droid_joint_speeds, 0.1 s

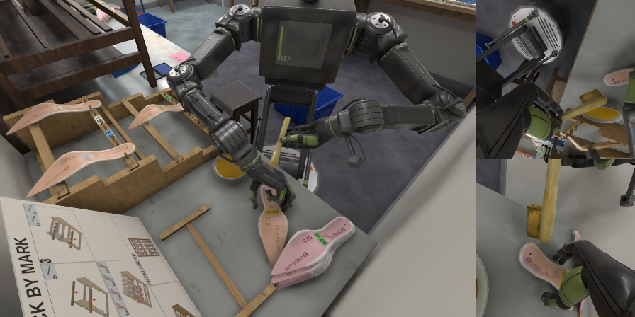R joints 73 25 -76 75 95 -54 -71, 583 -17 824, 42 8 -90, -22 97 -2, 64, tips 13 9 124, 21 88 125, 4 88 125, -10 40 66, -22 39 60. L joints 64 38 -63 104 -72 75 -9, 416 -3 906, 7 -97 -23, 51 -16 84, 3, tips 12 -39 123, 21 -56 127, 4 -58 126, -12 -57 121, -28 -65 110. Torso joints 330. Base. Camera 928 -15 1387, -65 -16 -75, -23 97 -1

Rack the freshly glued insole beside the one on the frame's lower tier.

[0.03, -0.11, 0.05, -0.18, 0.17, -0.23, -0.35, 0.34, 0.000, 0.000, 0.000, 0.000, 0.000, 0.000, 0.000, 0.000, 0.000, 0.000, 0.000, 0.000, 0.000, 0.000, 0.000, 0.00, 0.00, 0.00, 0.00, 0.00, 0.00, 0.00, 1.00, 0.000, 0.000, 0.000, 0.000, 0.000, 0.000, 0.000, 0.000, 0.000, 0.000, 0.000, 0.000, 0.000, 0.000, 0.000, 0.000, 0.000, 0.000, 0.00]
